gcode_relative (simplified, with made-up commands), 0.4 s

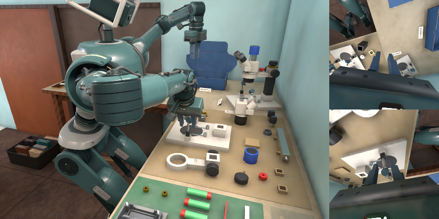R 332 -126 89, 11 41 -90, -97 25 0, 34. L 357 260 252, 0 0 -100, 66 75 0, 22. Base. Camera 325 -852 472, -9 91 -41, 100 10 -1

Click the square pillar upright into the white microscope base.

T1 G91 G1 X-3.7 Y-26.7 Z39.2 A-6.1 B2.2 C-18.0 S37.7
